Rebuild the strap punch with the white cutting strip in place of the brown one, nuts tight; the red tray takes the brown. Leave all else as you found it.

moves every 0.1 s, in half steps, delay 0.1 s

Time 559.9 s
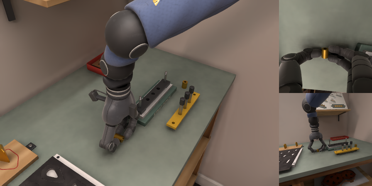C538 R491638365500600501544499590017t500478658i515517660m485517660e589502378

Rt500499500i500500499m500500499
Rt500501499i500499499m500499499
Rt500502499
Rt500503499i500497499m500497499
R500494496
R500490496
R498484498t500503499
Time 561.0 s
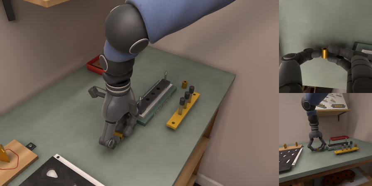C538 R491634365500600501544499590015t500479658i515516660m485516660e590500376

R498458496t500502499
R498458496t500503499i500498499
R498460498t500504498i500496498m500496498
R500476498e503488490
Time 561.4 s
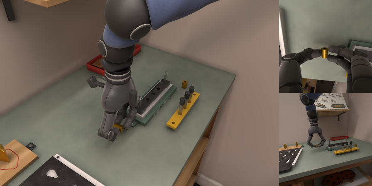C538 R491626364499600501544499590015t500479659i515516660m485516660e593496374

R500490498
Ri500497499m500497499
hold
R500494498502500500500
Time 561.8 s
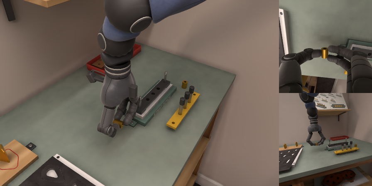C538 R491623365500600501544499590014t500479658i515515660m485516660e594494372

R502480498509506507500
R502464500517514514500
R504454500522518519500
R504454500526518519500
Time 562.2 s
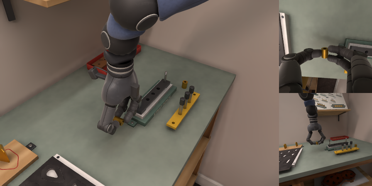C538 R491619365495600507549496587014t500479658i515515660m485516660e598492371

R504458504526520519500
R507462509526520521500
R511470513526520521500e525478479
R512474515528520521500
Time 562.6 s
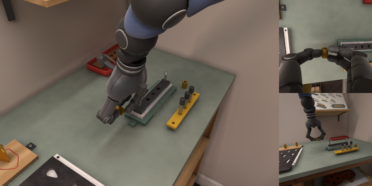C538 R492611367483595526562489578014t500479658i515515660m485516660e604487367

R512482517528520519500
R514488520526520519500
R515494524526520521500
R517496526528518521500
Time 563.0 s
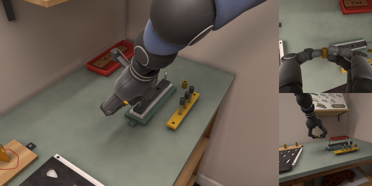C538 R495607372475585547574486566014t500479658i515515660m485516660e606482362

R517496524528518519500e464484478
R517498524528520519500e451484472
R517498526528520521500e439488471
R517500526526520521500
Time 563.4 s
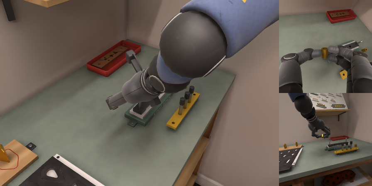C538 R498606379471570565584487552014t500479658i515515660m485516660e599479357

R515500526526522521500
R517502526528522519500
R515500526528522519500
R515500526528520519500e375510448
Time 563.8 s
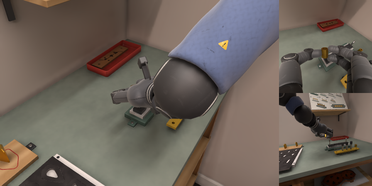C538 R502606385472552581593492537014t500479658i515515660m485516660e583478350

R515510524524518517500e367512433
R512520519521516514500e362516422
R507522511513510508500e389518433
R502522502e430516458
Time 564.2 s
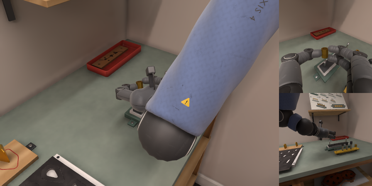C538 R505608391477535591597500524014t500479658i515515660m485516660e557479337

R504514498e466510482
R502504498500502500500t500503499e488506497
Rt500502500
R498498496
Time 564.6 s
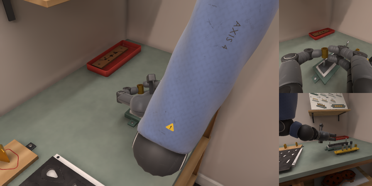C538 R506611392479532592597501522014t500479658i515515660m485516660e548481330

hold
Rt500503499
hold
hold
R500504498e490504497
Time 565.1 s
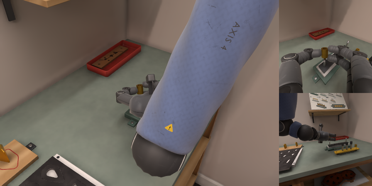C538 R505612392479532592598500522015t500478659i515515660m485516660e547481330

R502512498e481508490
R500512496e480510496
R500510496
R500508496
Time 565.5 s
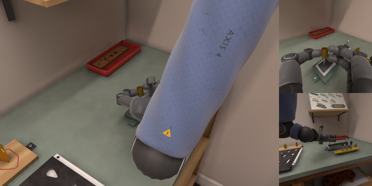C538 R505614392479532592597500522015t500478659i515515660m485516660e544482328

R500508496
R500506496e494512513
R500506496e496512516
hold
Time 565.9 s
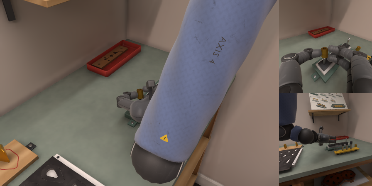C538 R506616392479532592598500522015t500478659i515515660m485516660e542484329

R500500496
Rt500504498i500498499
hold
hold
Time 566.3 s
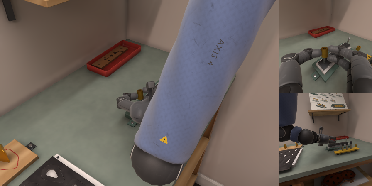C538 R506617392479532592598500522014t500478659i515515660m485515660e541485330

R500500496
R501502494t500503499m500498499
R501502494t500501500i500499500m500499500
Rt500499500i500501500m500501500
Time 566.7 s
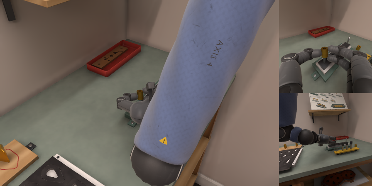C538 R506617391479532592598501522014t500479659i515515660m485515660e541485329

Rt500498500i500502500m500502500
Rt500496500i500504500m500504500
Rt500496500i500505500m500505500
R500496496t500492500i500511500m500511500
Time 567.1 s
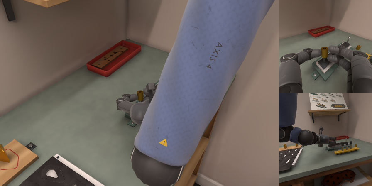C538 R506617391479532592598500522018t500476659i515517660m485517660e540485329

Rt500496500
hold
hold
hold
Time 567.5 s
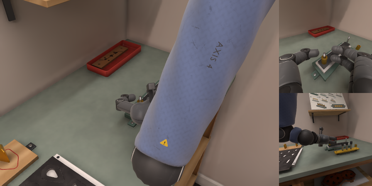C538 R506617391479532592598500522034t500471659i515527660m485527661e541485329

hold
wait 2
R500476498490506501500e552466502
R498456500481512504500e603438512
R500442498475512505500e634436525
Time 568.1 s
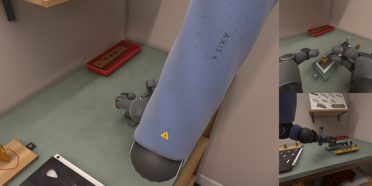C538 R506615391482536592598502519035t500471659i515528660m485528661e544483329

R500448498475512503500
R496464498
R496486498494502501500
hold
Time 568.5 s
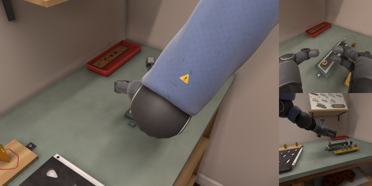C538 R506607391487547587599506512035t500471659i515528660m485528661e566472332

hold
hold
hold
R500498496
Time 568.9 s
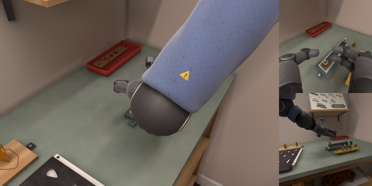C538 R506607391486548587599507512035t500471659i515528660m485528661e567472332

hold
hold
R500498498
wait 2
Rt500498502i500502502m500502502
Rt500485512i500516512m500515512
Rt500464519i500539519m500538519
Rt500451516i500549516m500549516
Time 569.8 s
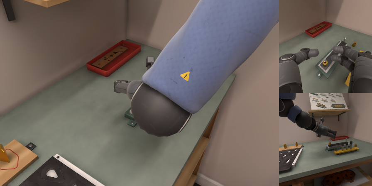C538 R506607391486548587599507512041t500467663i515531664m485531664e567472333

Rt500456507i500543507m500543507
hold
Rt500484498i500515498m500515498
Rt500492498
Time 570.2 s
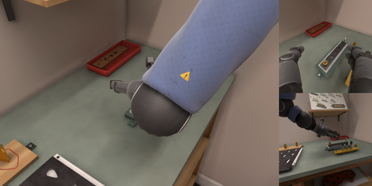C538 R506607391486548587599507512145t500416679i515583680m485583680e567472333

hold
R504494502494504499500t500509499i500491499m500491499
R513490513484510502500t500512500i500488500m500488500
R519486524473514505500t500511500i500489500
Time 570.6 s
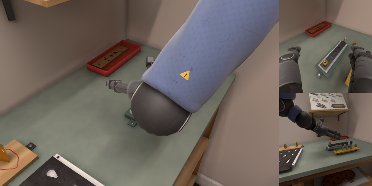C538 R506607391487549586599507511152t500410677i515588678m485588679e569471333

R523486529469516505500t500509499i500489499m500490499e611506567
R521484529467516504500t500507500i500489500m500489500e615524583
R519484528467516504500t500507500i500489500m500489500e607534585
R521484531467518506500t500506500i500488500m500488500e595532567
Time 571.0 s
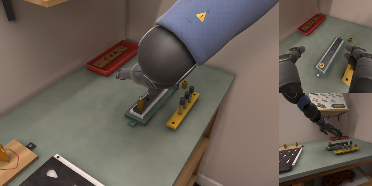C538 R511605397494565575599511498126t500424677i515572678m485573678e590472346

R521484529467518506500t500506500i500488500m500489500e584534558
R523484529469518505500t500507500i500488500m500489500e581548568
R527488531469518505500t500508500i500488500m500488500e575554569
R528490535467518504500t500509500i500488500m500488500
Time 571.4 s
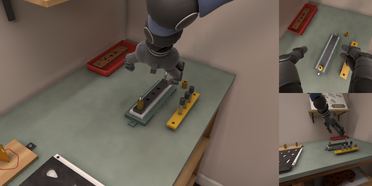C538 R516602403500581558598512482105t500431677i515558678m485560678e609479359

R532488538469518505500t500509500i500488500m500488500
R538490540469518505500t500509500i500488500m500488500
R545492543467518506500t500509500i500488500m500488500
R556496553467518506500t500509500i500488500m500488500e561540531
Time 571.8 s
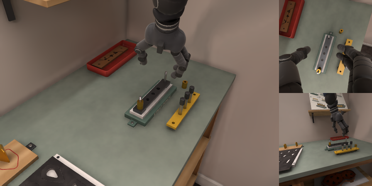C538 R523601411504593537594510467081t500442677i515545678m485546678e622488368

R568500560469516505500t500510500i500488500m500488500
R573502563471516505500t500511500i500488500m500488500
R573504563472516503500t500512500i500489500m500487500
R563514551477514503500t500512500i500495500m500494500e530536523
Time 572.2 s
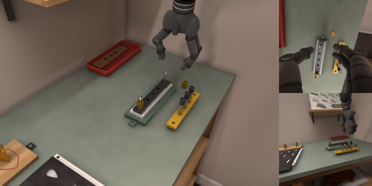C538 R536602423502599514589504454056t500453677i515531678m485532678e636496374

R546526537484510502500t500513500i500495500m500495500
R528538519490506501500t500513500
R513548508t500503499i500497499m500496499
R504554500t500511496i500490497m500489497
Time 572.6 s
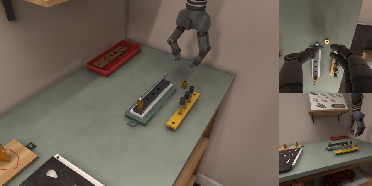C538 R547607432501600500585499447033t500468677i515524678m485524678e641503379

R500556498t500503499i500498499m500498499
R498548498t500513497i500493498m500493498
R500534496t500499502i500505502m500505502e499518512
R500518496t500502500i500500501m500499500
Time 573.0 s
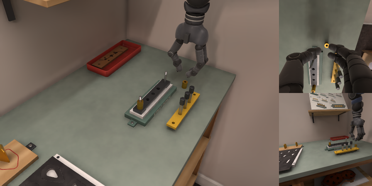C538 R547619433501600499585499447020t500476675i515518676m485519677e642509383

Rt500496502i500505502m500505502
R500498498
hold
Ri500502500m500502500
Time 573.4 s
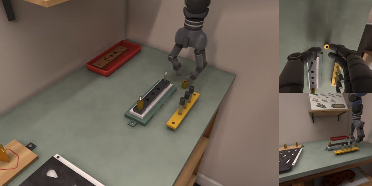C538 R547622433501600500585499447023t500476676i515521678m485521678e642510383

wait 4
R498496498
hold
hold
hold
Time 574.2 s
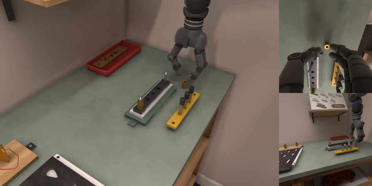C538 R547622433501600500585499447025t500475676i515523678m485523678e641510383

R500518496e504528519
R503540494e511552531
R502550496e509550529
R502540498t500504500i500496500m500496500
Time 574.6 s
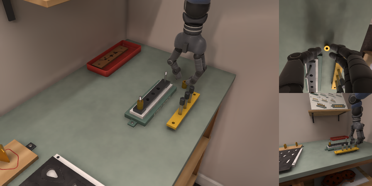C538 R548628432501600500585499447025t500475676i515523678m485523678e643514386

R500520496t500505500i500495500m500495500
R499506494i500495500m500495500
R498498496t500505500i500495500m500495500
Rt500505500i500495500m500495500
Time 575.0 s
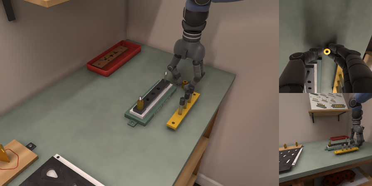C538 R548632432501600500585499447016t500480676i515519678m485518678e643518388

Rt500501500i500499500m500499500
Rt500507497i500494498m500494498
Rt500515493i500488495m500488495
Rt500521490i500483493m500483493
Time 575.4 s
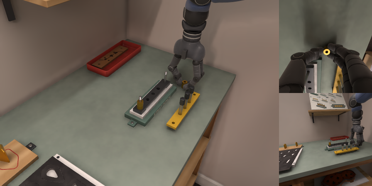C538 R548632432501600500585499447009t500484676i515515678m485515678e643518388

Rt500520491i500484493m500483493
hold
R500494496t500518492
R496476496t500517492i500485494m500486494
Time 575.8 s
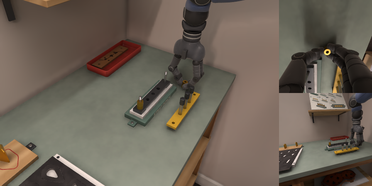C538 R548632432501600500585499447004t500487675i515514677m485513677e643518388

R491454495t500516492i500486494
R469432488498500498500t500515493m500487495
R450420482i500487495m500488495
R432414478498500496500e427454484
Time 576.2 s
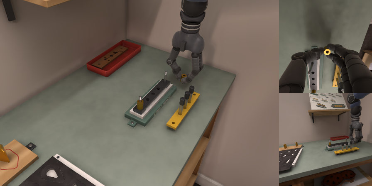C538 R544623431502600499585498447004t500486675i515514677m485513677e641515387

R432420476496500496500t500514494e422454481
R436438479496500496500
R448458482
R467488488i500488495m500489495
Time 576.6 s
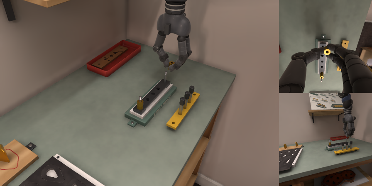C538 R530608427504600497585495447005t500486675i515514677m485513677e626505383

R487510492t500513494
hold
R498502498500500500500
R498496496
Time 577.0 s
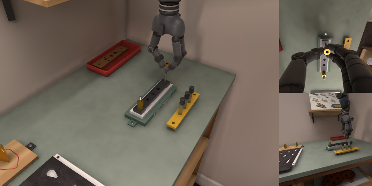C538 R527609426505600497585494447005t500486675i515514677m485513677e622505383

hold
hold
hold
R500502498
R500506498
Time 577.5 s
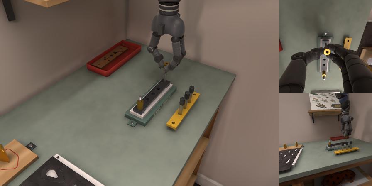C538 R527609426505600497585494447005t500486675i515514677m485513677e622505383

R500512496
R500514496
R500516498
R500516498
